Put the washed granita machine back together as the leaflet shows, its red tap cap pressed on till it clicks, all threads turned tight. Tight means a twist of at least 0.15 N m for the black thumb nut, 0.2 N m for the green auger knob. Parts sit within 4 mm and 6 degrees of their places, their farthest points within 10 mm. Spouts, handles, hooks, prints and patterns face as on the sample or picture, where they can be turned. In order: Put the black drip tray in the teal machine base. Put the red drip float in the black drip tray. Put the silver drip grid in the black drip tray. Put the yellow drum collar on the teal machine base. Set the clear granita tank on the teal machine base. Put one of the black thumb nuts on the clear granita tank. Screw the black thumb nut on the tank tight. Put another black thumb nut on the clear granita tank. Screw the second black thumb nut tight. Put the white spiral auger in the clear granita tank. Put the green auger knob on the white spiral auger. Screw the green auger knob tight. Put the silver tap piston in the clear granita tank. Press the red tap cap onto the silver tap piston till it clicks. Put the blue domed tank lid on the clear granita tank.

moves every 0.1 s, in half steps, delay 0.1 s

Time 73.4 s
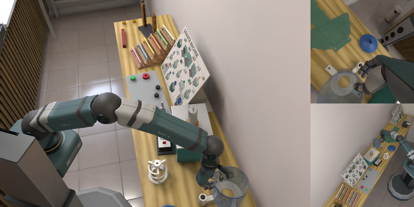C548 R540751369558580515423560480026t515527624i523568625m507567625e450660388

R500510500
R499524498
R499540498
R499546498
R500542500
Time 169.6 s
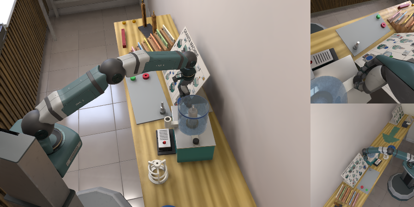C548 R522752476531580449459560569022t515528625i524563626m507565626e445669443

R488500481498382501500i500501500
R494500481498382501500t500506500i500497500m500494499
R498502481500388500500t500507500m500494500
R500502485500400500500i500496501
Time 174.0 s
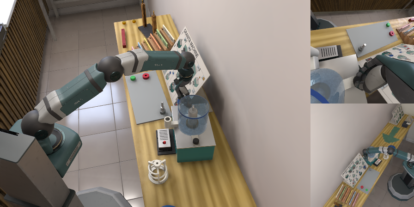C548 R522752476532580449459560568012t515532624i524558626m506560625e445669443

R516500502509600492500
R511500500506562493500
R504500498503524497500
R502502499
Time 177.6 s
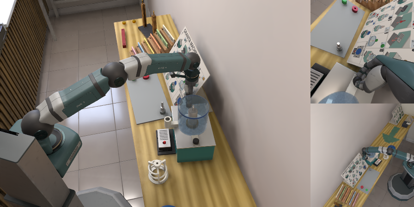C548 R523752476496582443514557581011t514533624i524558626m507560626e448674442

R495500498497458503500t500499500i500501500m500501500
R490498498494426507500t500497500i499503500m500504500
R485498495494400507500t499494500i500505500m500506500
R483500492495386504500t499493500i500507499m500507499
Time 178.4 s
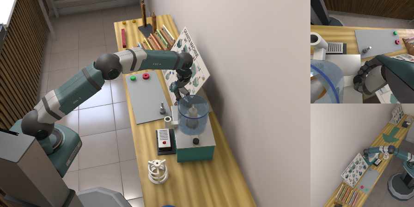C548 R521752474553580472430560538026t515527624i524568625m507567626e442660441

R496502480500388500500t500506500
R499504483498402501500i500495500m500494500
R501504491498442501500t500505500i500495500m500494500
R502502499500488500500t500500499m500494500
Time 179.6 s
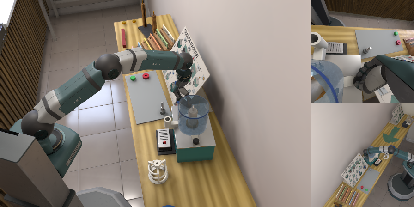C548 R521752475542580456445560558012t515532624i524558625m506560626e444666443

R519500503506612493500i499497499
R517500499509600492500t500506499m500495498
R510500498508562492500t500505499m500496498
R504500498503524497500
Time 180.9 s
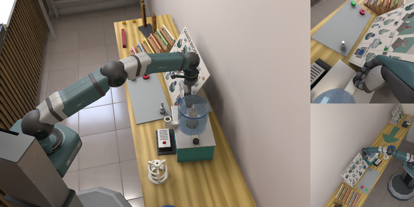C548 R523752476511580442490559580014t515532624i524560626m507561626e447673443

R483498492495388504500t499493500i500507500m500506500
R482498488497382503500t500497500i500506499m500504499
R485498485498380501500m500501499
R488500483500380500500t500501500i500501500
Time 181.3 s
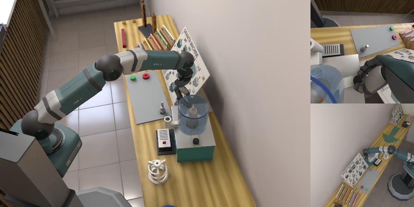C548 R521752475550580466434560545025t515527624i524567625m507567625e443662442

R492500482500382500500t500506500i500497501m500495500
R497502482500388500500t500505500i500497501m500495500
R501502482500402500500t500505500i500495500m500495500
R502502490500442500500t500504500i500494500m500494500
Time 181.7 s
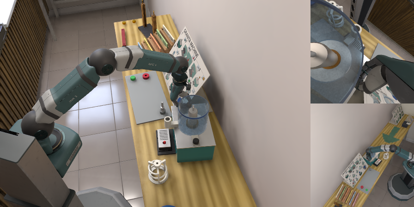C548 R520752473560579507421561492018t515531624i524565626m507562625e440656439

R499502498500488500500t500504500i500494500
R499502509500536500500t500499500i500494500m500500499
R500502515501572502500i500494500m500501499
R503502518501598502500t500502499i500498499m500497499
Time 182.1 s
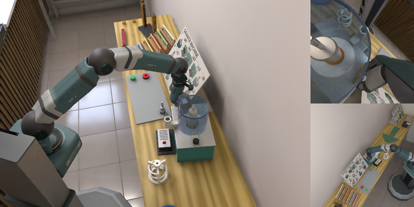C548 R520752473560579506421561492013t515532625i524559626m507561626e440654438

R506502519500612500500t501509498i499496499m499494499
R510502519500618500500i499497498
R514502518500620500500
R517502514502620499500m500495498
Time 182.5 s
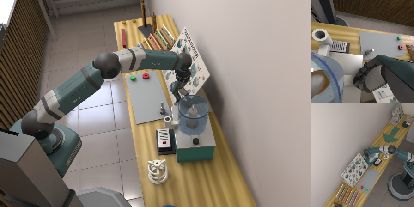C548 R521752475542580456445560558011t515533624i524558626m506560626e444666443

R519502509503618497500i499497499
R519500505506612493500
R517500499509600492500
R512500497508562492500
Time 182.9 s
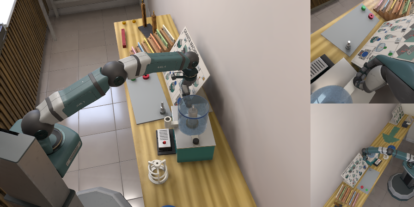C548 R523752476506581441497559581010t514533624i524557625m507560626e447674443

R507500497503524497500
Rt503507499m499493497
R504502498
Rt503505499i500499500m499494498
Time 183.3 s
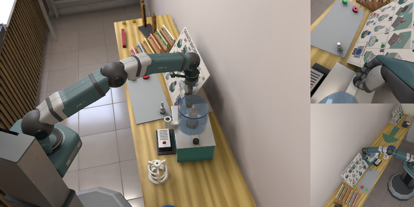C548 R523752476496582443514557581010t513534625i524556625m507561626e448674442

R503500497t501502499m500498499
R503498497t500499500i500501500m500501500
R501488497501500497500t500497500i500503500m500503500
R502478499502500495500t500495500i500505500m500504500
R501464502506498489500t500490500i501513500m500511499
R495460504508498483500t501492500i499513499m500508499
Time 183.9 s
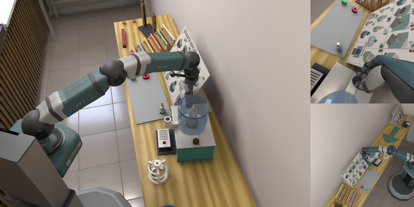C548 R523749476498583444515556581017t514530624i524561625m507564627e446668441

R494460507512498477500i499508500m500505499
R494468507513496475500
R493476505514496472500t501499500
R493484503515498470500
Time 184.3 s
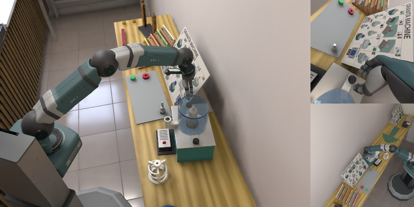C548 R523743477511586450521547586033t514524624i524571625m507571626e441656439

R491490499518498466500
R492498497519498464500
R493506494519498464500
R493514490517500464500
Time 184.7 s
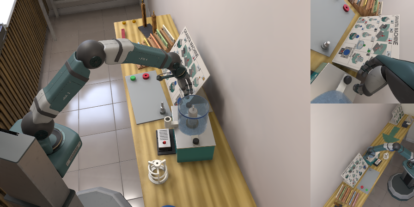C548 R522741478535586462530528591033t515523624i523571625m507571626e431641434

R495524487517500464500
R496532484517500464500
R497542484515502468500
R499548483512502473500
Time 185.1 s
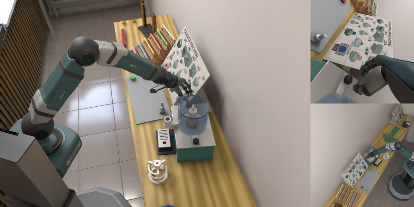C548 R522746475556578472535508593033t515523624i523571625m507571626e430639433

R499542487508500483500
R499532494503500492500t500505500i500495500m500494500
R499518498
R500508500t500505500i500495500m500494500
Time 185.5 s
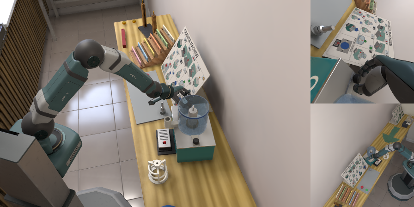C548 R522753473563574476536500593031t515524624i523570625m507570626e433642434

Rt500505500i500499500m500500499
R500502500t500502500
Rt501513496i499493498m499492497
Rt503526490i498485495m499484494
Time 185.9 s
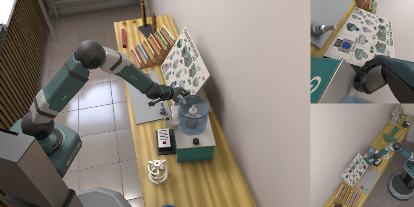C548 R522754473563573476536500593024t515529625i524567626m507567625e433643434

R500500500t505536483i498480493m499480492
hold
hold
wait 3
R502498499511516521500
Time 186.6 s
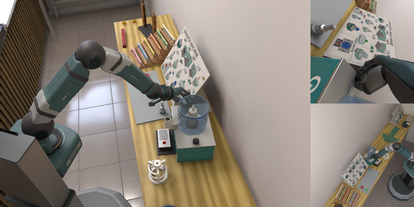C548 R522754473563573476536500593019t515531624i525564625m507565625e433643434

R506496499520532542500
R508494499524540546500
R506494499523538538500
R504494500514526522500
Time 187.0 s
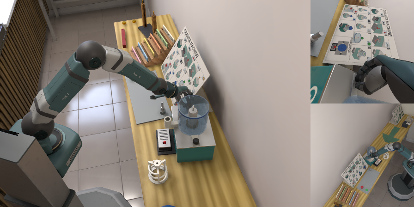C548 R523754473541588475552500585018t513531624i525564625m507564625e434643433

hold
Rt510535483
hold
hold
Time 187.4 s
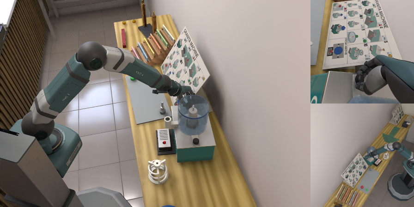C548 R523754473530593477561500579018t511531624i525563625m507564624e434644433

R500496500504508505500t511536483m498484493
R500496500508514508500
R500496500506510508500
R500496500
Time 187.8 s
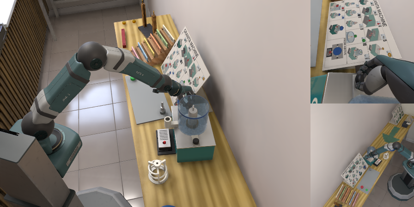C548 R523754473527594478564499576018t512531624i525563625m506563624e434644433

Rt512536483i496482493
hold
hold
R500496500506510504500
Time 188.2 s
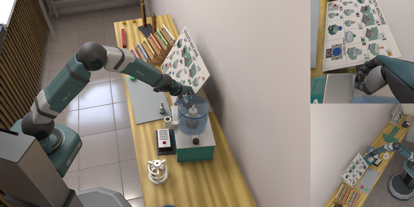C548 R523754473525594478566500575018t512531624i524563625m506563624e435644433

R502496499510516509500
R502496499508514508500
hold
Rt512536482m500485494
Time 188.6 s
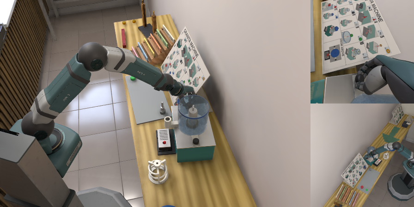C548 R523754473519596481571500571018t512531624i524564625m506563624e435644432

hold
hold
R500496500509514507500
R502496499514524512500
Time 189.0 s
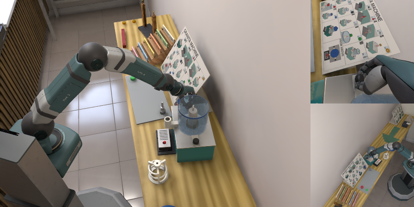C548 R523754473519596481571500570018t513531624i524564625m507563624e435644432

R502496499511520511500
hold
Rt513536482i497480492
hold
